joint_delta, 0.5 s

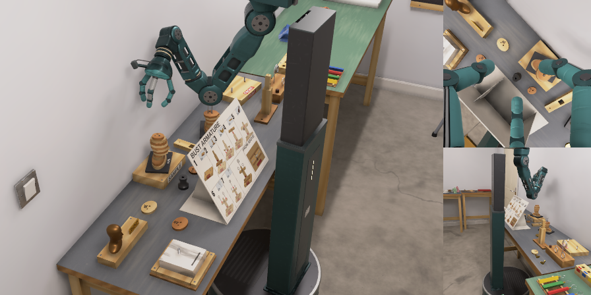R joints -29 24 131 63 -110 144, 341 301 359, 5 38 -92, 34 -87 -35, 67, tips 0 -43 153, 36 21 152, -36 21 152. Torso joints 826. Base. Camera -726 1691 1409, 40 -71 -58, -87 -49 0

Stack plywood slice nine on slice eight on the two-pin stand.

R327529260331568384499t500500500i501501500m500500500 B500500500
